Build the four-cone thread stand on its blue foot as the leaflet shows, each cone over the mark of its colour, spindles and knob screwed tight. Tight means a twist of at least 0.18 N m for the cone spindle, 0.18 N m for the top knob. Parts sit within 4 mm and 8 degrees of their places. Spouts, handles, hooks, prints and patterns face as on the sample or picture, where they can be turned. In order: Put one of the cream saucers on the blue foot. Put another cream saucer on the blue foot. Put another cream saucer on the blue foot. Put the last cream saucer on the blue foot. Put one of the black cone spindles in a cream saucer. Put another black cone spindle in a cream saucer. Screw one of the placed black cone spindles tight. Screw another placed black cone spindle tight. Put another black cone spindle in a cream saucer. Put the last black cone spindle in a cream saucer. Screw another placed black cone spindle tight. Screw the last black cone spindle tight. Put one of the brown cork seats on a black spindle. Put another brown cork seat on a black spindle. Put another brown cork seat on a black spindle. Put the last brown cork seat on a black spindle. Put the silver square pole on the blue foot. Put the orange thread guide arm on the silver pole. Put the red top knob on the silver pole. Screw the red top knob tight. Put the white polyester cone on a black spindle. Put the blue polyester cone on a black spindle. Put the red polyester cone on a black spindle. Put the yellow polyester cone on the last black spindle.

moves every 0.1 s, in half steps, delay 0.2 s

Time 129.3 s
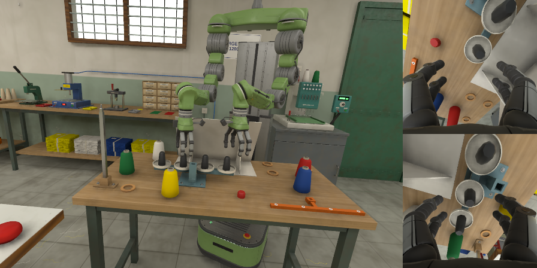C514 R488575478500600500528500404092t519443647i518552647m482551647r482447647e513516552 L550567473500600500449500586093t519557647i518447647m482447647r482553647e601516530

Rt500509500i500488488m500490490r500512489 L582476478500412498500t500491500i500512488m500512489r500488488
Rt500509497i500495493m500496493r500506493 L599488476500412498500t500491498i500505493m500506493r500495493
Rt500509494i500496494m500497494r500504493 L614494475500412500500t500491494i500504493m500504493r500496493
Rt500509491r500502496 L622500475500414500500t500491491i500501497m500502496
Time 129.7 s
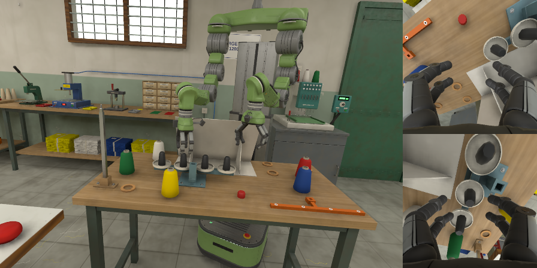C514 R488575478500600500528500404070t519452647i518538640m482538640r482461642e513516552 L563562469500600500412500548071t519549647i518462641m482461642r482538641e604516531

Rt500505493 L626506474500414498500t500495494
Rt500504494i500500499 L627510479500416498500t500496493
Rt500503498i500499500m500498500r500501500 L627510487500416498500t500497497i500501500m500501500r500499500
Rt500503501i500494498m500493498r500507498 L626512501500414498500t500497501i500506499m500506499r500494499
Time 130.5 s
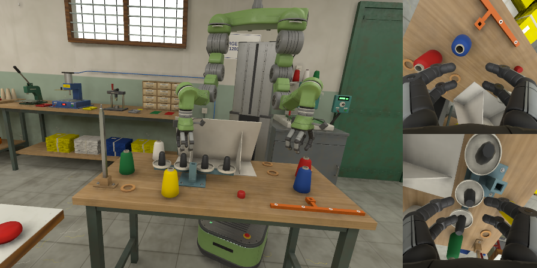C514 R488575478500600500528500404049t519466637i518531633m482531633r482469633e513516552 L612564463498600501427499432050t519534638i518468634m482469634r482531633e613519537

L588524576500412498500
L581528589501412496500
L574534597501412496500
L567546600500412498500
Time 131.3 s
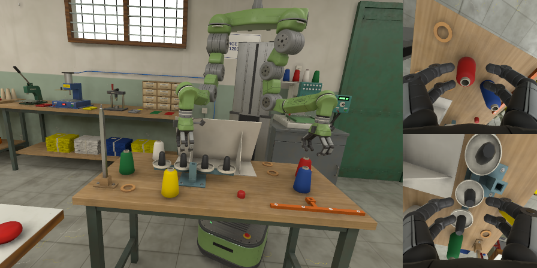C514 R488575478500600500528500404052t519466634i518535634m482534634r482465634e513516552 L648579497499600499550500413052t519534634i518466634m482466634r482534634e601524559

L520580567500440498500
L511570552500454498500
L508558541500464498500
L505542530500474498500
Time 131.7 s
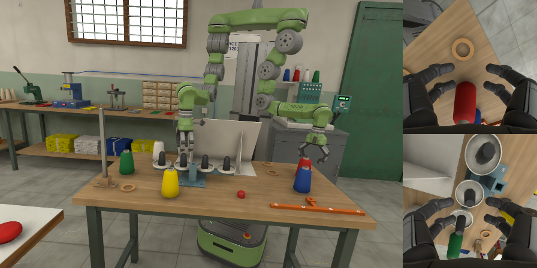C514 R488575478499600500528500404052t519466634i518535634m482534634r482465634e513516552 L653595512499600500584501446052t519534634i518466634m482466634r482534634e593524560

L503526519500484498500
L501514511
hold
L500500502500500500500
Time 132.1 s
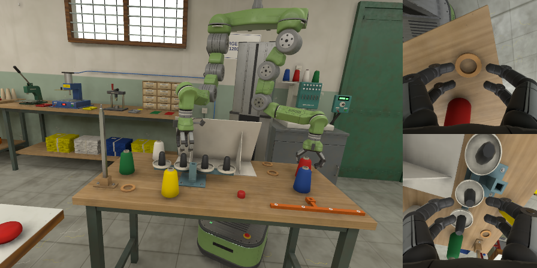C514 R488575478499600500528500404052t519466634i518535634m482534634r482465634e513516552 L654603517500600500592500460052t519534634i518466634m482466634r482534634e591524559

hold
hold
L501506504
L500514508500498498500
L500524508
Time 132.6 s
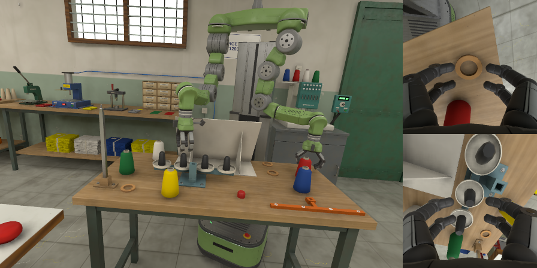C514 R488575478499600500528500404052t519466634i518535634m482534634r482465634e513516552 L654603517500600500592500460052t519534634i518466634m482466634r482534634e591524559

L500528506
L501522504
L501514502
hold
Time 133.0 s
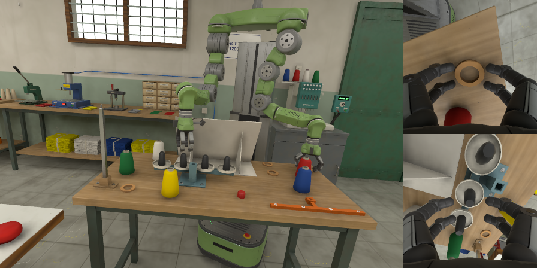C514 R488575478499600500528500404052t519466634i518535634m482534634r482465634e513516552 L654608518500600500592500461052t519534634i518466634m482466634r482534634e591524559

hold
Lt500498498i500503497m500503497r500497497
Lt500495497i500505497m500505497r500495497
hold
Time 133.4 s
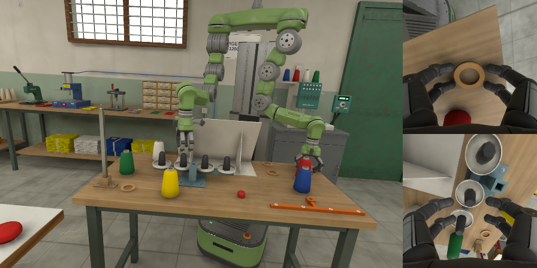C514 R488575479500600500528500404052t519466634i518535634m482534634r482465634e513516552 L654609519500600500592500461051t519534633i518467633m482466633r482534633e592525558

Li500504499m500504499r500496499
Lt500501501i500505500m500501500r500495500
Lt500503502i500505500r500495500
Li500505500r500500499
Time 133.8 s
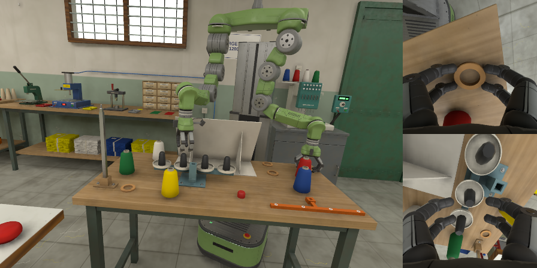C514 R488575478499600500528500404052t519466634i518535634m482534634r482465634e513516552 L654610518500600500592500461043t519530631i518472631m482470631r482529631e592525558

Lt500499499i500502499m500504499r500497498
Lt500496498i500505497m500507498r500493497
Lt500494497i500508496m500510496r500490496
R501498502 Lr500490497
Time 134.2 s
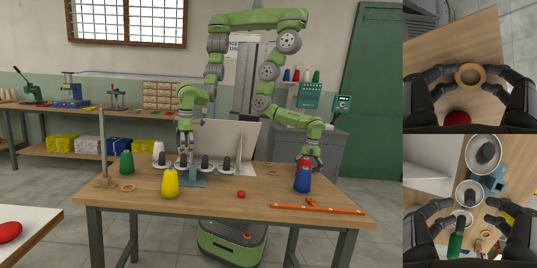C514 R488575478499600500528500404052t519466634i518535634m482534634r482465634e513516552 L654610518500600500592500461042t519532632i518474631m482471631r482529631e592525558

R506492500 L500494502t500496499m500508497
R513482497 L500488502m500507498
R527462490500498500500 L500478502
R539446485 L502468500502502500500
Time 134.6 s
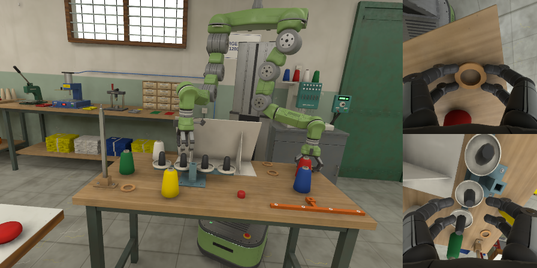C514 R489574478499600500528500404052t519466634i518535634m482534634r482465634e513515552 L654609518500600500592500461040t519530631i518474630m482472630r482529630e591524558

R553424478500496500500 L501454496500506500500
R564412475500494500500 L501446490500510500500
R567406474500490500500 L497438479500510500500
R564412477500488498500 L498432467500510502500
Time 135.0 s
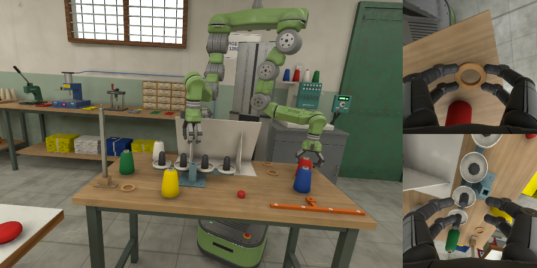C514 R498562475499600500530500405052t519466634i518535634m482534634r482465634e515513549 L654601518501600500591499459040t519530631i518474630m482472630r482529631e591524559

R557424488500486498500 L496430451500508502500
R548438504500486500500 L494434441500506500500
R543448534500484500500e517462529 L491440432500504500500e528506497
R541456564500482498500e510474527 L487446429500504502500e552510476
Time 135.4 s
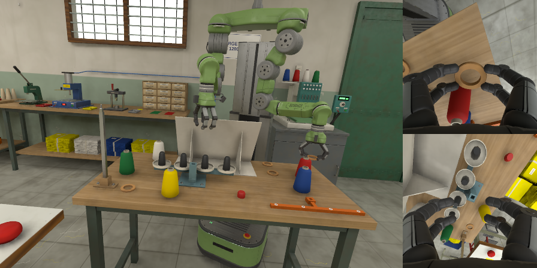C514 R512543471499600500540500408052t519466634i518535634m482534634r482465634e520505544 L653586508501600500588499453040t519530631i518474630m482472630r482529631e596523560

R539464597500482498500 L484452426r500489496
R538476617500482500500 L480456425500504502500
R535486629502482500500 L476458424500506502500
R531498630502484499500 L472460425500506502500
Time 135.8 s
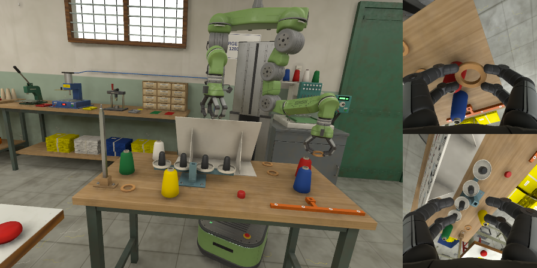C514 R519536485500600499549499413052t519466634i518535634m482534634r482465634e523503554 L650577494501600501587500451040t519530631i518474630m482473630r482529631e604525557

R531516628502486499500 L468462422500506502500
R534532626504486499500 L464466423498508500500
R537546623504488499500 L459468426498508500500
R538554619502488500500 L451466432500508502500
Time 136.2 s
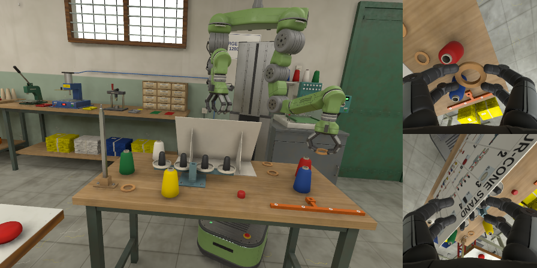C514 R526537511500600498559499419052t519466634i518535634m482534634r482465634e525503580 L645569478500600501585500447040t519530631i518474630m482473630r482529631e612525547

R539564615502490500500 L443464442500508502500
R538572611502492499500 L434462452
R539578607502492499500 L425460462498506500500
R540580603502492499500 L423460472500506502500
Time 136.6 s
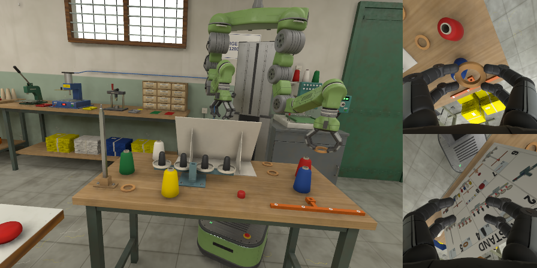C514 R534548534499600499565500424052t519466634i518535634m482534634r482465634e523511603 L634563464501600501582500442040t519530631i518474630m482473630r482529631e616523536

R546586594502492499500 L419462479500506502500
R555588582502492499500 L418462483500504502500
R570590559500490498500 L416462489500504500500
R583588538500488498500 L417462493500504502500
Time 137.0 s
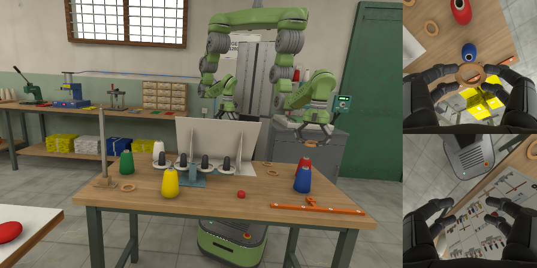C514 R543565554499600500569500428052t519466634i518535634m482534634r482465634e511517620 L618555458501600501579500439040t519530631i518474630m482473630r482529631e614520530

R596584510500488498500 L416464497500504502500
R605576485500490498500 L418466498500504502500
R608568464500490498500 L418466498500506502500
R607560451500490498500 L418464498500506502500
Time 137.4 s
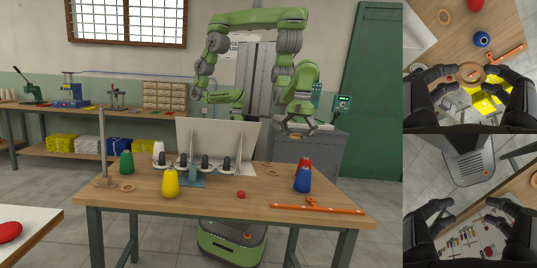C514 R560582560499600499575501434052t519466634i518535634m482534634r482465634e500521610 L600547457501600500578499437040t519530631i518474630m482473630r482529631e611513528

R606552438500490498500 L418464498500506502500
R602546431501490496500e560514460 L422468499e482428491
R597540426501490496500 L430472499501504502500
R592534424500490500500 L438474501500504502500
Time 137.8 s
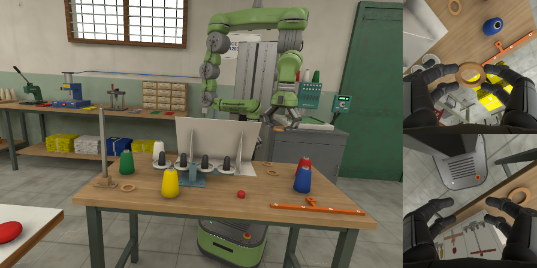C514 R584596547500600500580500440052t519466634i518535634m482534634r482465634e521528592 L581539456501600500575499434040t519530631i518474630m482473630r482529631e606502524

R577526431500492500500 L452480500500504502500
R560520443499494498500 L463486501500504502500
R539512460 L475490500
R524506477 L483492502
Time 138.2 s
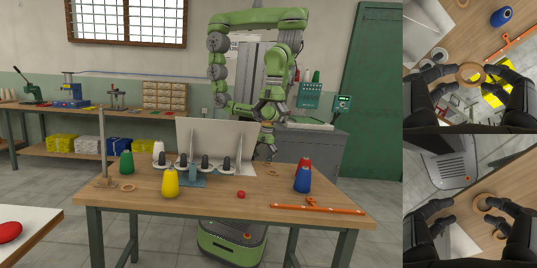C514 R599602535499600501583501445052t519466634i518535634m482534634r482465634e536527581 L571536455500600501573500432040t519530631i518474630m482473630r482529631e603497522

R510502492
hold
hold
Lt500497500r500489495
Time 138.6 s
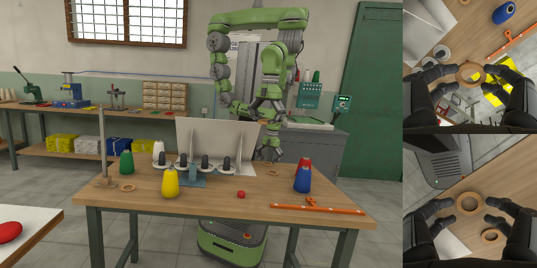C514 R604603530500600500584500445052t519466634i518535634m482534634r482465634e543526576 L568535455500600500573500431040t519530631i518474630m482473630r482529631e601496520

hold
hold
hold
hold
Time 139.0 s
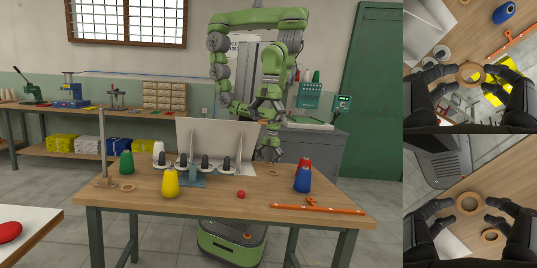C514 R604603530500600500584500445052t519466634i518535634m482534634r482465634e543526576 L569535455500600501573500432039t519529631i518474630m482473630r482528630e601496520

R497500503
hold
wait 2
R500508502
R499516504
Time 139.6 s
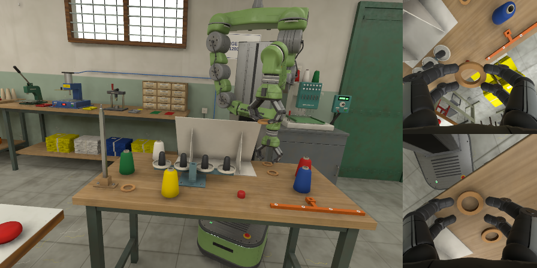C514 R603603530500600500584500445052t519466634i518535634m482534634r482465634e543526576 L569535455500600501573500431039t519529631i518474630m482473630r482528630e601496520

R499524504500498500500
R500526502
R500522502
R499514504
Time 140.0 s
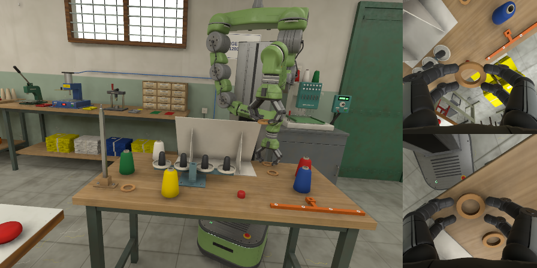C514 R603608531500600500584500446052t519466634i518535634m482534634r482465634e544526575 L569535455500600501573500431039t519529631i518474630m482473630r482528630e601496520

R499508504
hold
hold
hold
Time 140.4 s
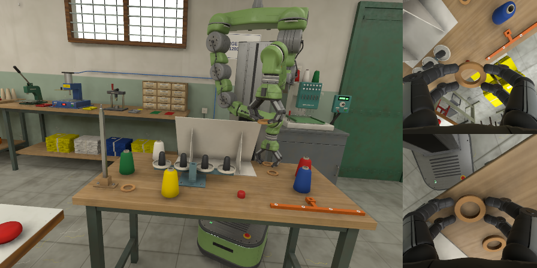C514 R603609531500600500584500446052t519466634i518534634m482534634r482465634e544525575 L568535455500600500573500431039t519529631i518474630m482473630r482528630e601496520

Rt500506497i500495497m500495497r500506497
hold
hold
Rt500501499i500500499m500497499r500500499
Ri500502500m500495500r500499500
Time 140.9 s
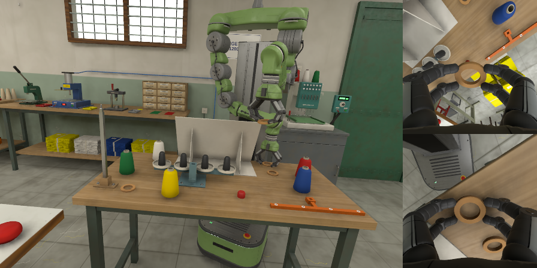C514 R603610531500600500584500446043t519471631i518531631m482530631r482469631e544526575 L569535455500600501573500431039t519529631i518474630m482473630r482528630e601496520

hold
Rt500506500m500501500
Rt500502500i500498500m500499500r500502500
Rt500504498i500494498m500495498r500506498
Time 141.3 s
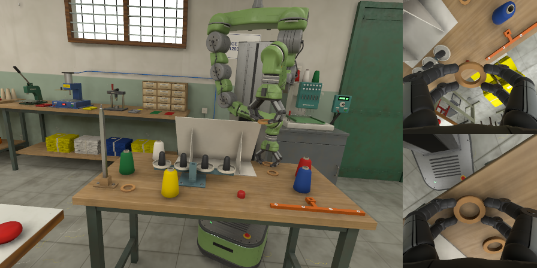C514 R603610531500600500584500446044t519471631i518532630m482527631r482468631e544526575 L569535455500600501573500432039t519529631i518474630m482473630r482528630e601496520

R500500502t500504498i500490497m500490497r500509497
R500494502t500505497i500490497 L497498503
R500484502t500506498i500492498 L497500503
R495472505 L495502505500502500500
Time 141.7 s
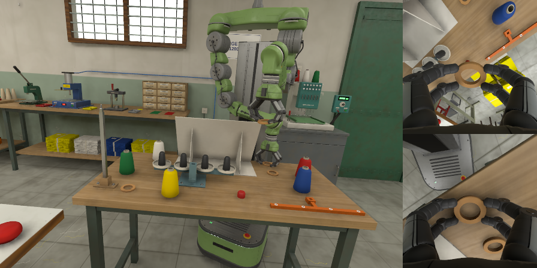C514 R603609531500600500584500446041t519472631i518530630m482527630r482471630e544526575 L569535455500600501573500431039t519529631i518474630m482473630r482528630e601496520

R484464513500502500500e492504506 L490506508e499496504
R470460528500506500500e462510529 L485508509500502500500
R452458543500510500500 L483512510500504500500
R431458561500514500500 L479514511498504500500
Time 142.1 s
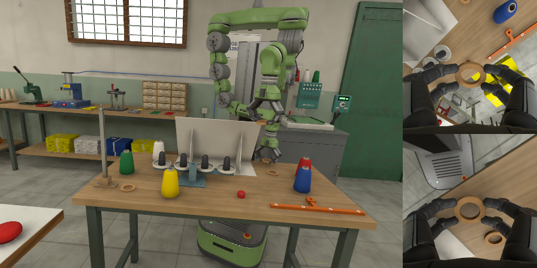C514 R601603533500600500583500444041t519472631i518530630m482527630r482471630e539527578 L567536456500600501572501431039t519529631i518474630m482473630r482528630e601496521

R416452571500516500500 L474516514498506500500
R406450579500516500500 L472520513500508500500
R402450578500518502500 L469524515500510500500
R399446565501518502500 L467526516500510502500
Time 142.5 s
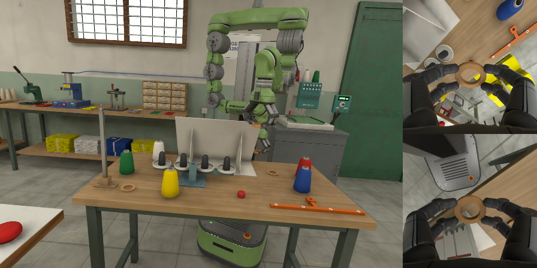C514 R584593546501600500577499436041t519472631i518530630m482527630r482471630e521528592 L562540458501600501569500428039t519529631i518474630m482473630r482528630e599498521

R395442548501516502500 L465528518500512502500
R392436528501514502500 L463530517500514500500
R388430509500512502500 L458532518500516500500
R391428489501510502500 L458534520500514502500
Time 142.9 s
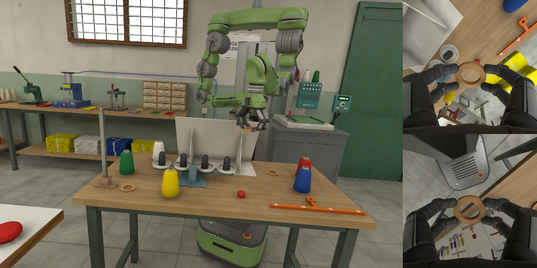C514 R566583556501600500570499429041t519472631i518530630m482527630r482471630e508525602 L556545460500600501563500423039t519529631i518474630m482473630r482528630e598501522

R393428473501510502500 L458534520498514501500i500508498m500506499
R399430460500508502500 L458534520500512502500
R401430450500506502500 L458534520500512502500
R406430441501504504500 L458536518500512500500i500508497r500489495
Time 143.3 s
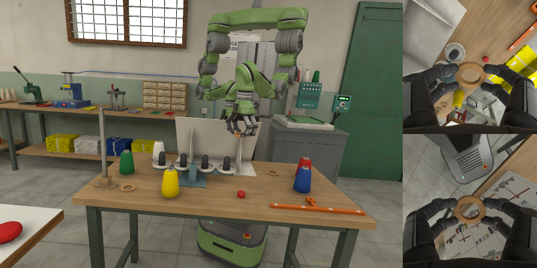C514 R541566551502600500564499423041t519472631i518530630m482527630r482471630e512519621 L545553465500600500554500416039t519529631i518474631m482472631r482528630e594505522

R408430433501504504500 L458536518500512500500
R407432427 L456536518500510502500
R406436424500504502500 L456536520500510502500i500509496
R406440424500504502500 L456536520500510502500
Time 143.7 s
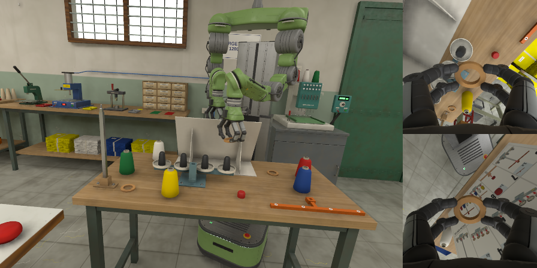C514 R524554540501600500562500422041t519472631i518530630m482527630r482471630e524517615 L537560468501600501548500412039t519529631i518474631m482472631r482528630e591507522

R406442422500506502500 L458534520500510502500
R410448417499506504500 L460532521500510502500
R409454413499506504500 L460532521500510502500
R412464407498508501500 L461530517500510500500t500498500m500507498
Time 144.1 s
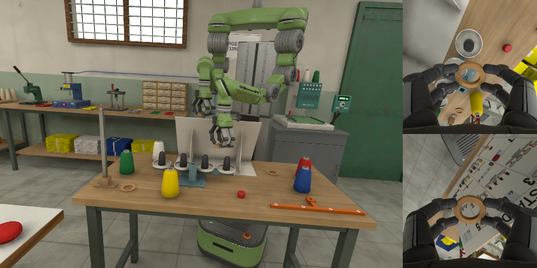C514 R505542524501600501559500420041t519472631i518529630m482527630r482471630e527508595 L528568471500600501542500409039t519529631i518474631m482472631r482528630e587509521

R414474402498510501500 L465528516500510500500
R417488398498512501500 L467526514500508502500
R421504397499512504500 L474524514500506502500
R429524406497514503500 L476518513500506502500
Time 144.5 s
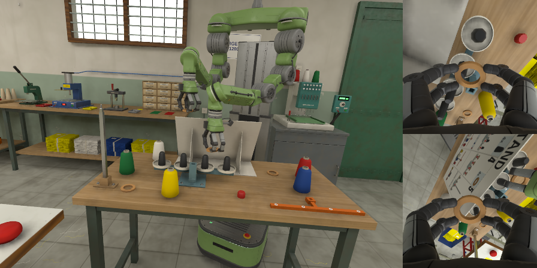C514 R487536504501600501554500416041t519472631i518529630m482527630r482471630e518501573 L520574475501600501535500406039t519529632i518474631m482472631r482528630e582509521

R437546416498514501500 L481514510500506502500
R443572432498516501500 L485512509500504500500
R451596450497518503500 L488510507500504500500
R461612467497518503500 L492508506r500490496
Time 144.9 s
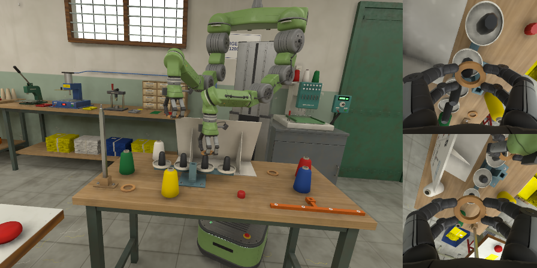C514 R472545484501600502545501411041t519472631i518529630m482527630r482471630e505505549 L514578477500600500531500405039t519529632i518474631m482472631r482528630e578509520

R470618482496516501500
R477608494496514501500 L499500504
R485592502497512503500t500506497i500494499r500506499
R493568504497508503500
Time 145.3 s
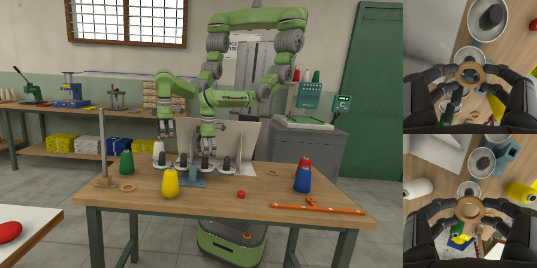C514 R464569479501600501534501406040t519472631i518528630m482527630r482471630e501510546 L513580477500600500530500405039t519529632i518474631m482472631r482528630e577509520

R497544503498506501500
R500524502
hold
hold
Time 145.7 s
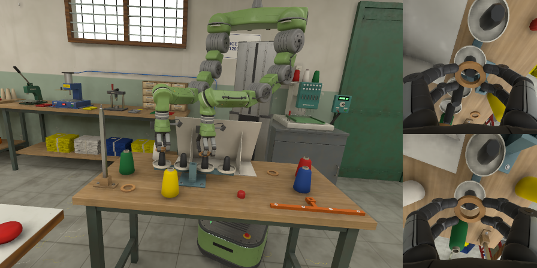C514 R463579480501600501530501405039t519473631i518528630m482527631r482471630e501512547 L513580477500600500530500405039t519529632i518474631m482472631r482528630e577509520

hold
Lm500507497
hold
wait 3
R504498501 L504498501
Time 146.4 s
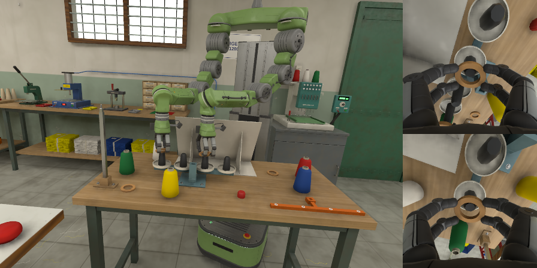C514 R463580480500600500530500405039t519473631i518528630m482527631r482471630e501512547 L513580477500600500530500405039t519529632i518474631m482472631r482528630e577509520

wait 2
Rt499506496i500495499m500490496 L504498501
hold
R502498500500500502500
R504500501502500507500 L504502501502500507500
R504504501505500512500 L506504501503502511500
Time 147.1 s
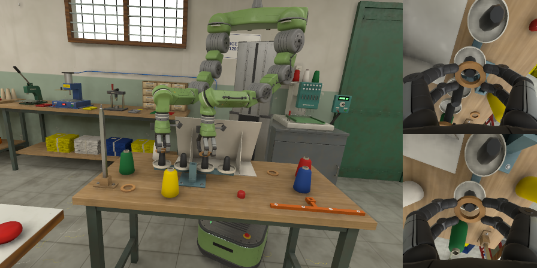C514 R463580480500600500530500405039t518472630i518528630m482528631r482471630e501512547 L513580477500600500530500405039t519529632i518474631m482472631r482528630e577509520

R504514501507500512500 L508512502503502513500
R504522501506500510500 L506520501503500513500i500509495
R504530501 L504528501
R502532500 L502532500
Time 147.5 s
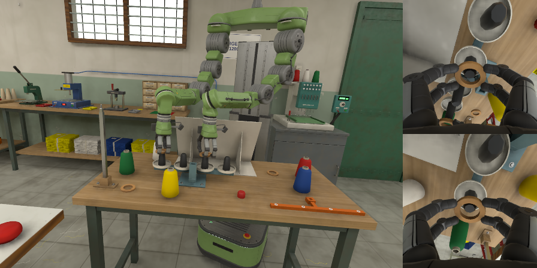C514 R463582480494600504530506405039t518472630i518528630m482528631r482471630e503512546 L514582478493600502529504404039t519529632i518474631m482472631r482528630e581512521

R501534502 L501534502
R501532502 L501534502
R503528503 L501528502
R504520501 L501520502
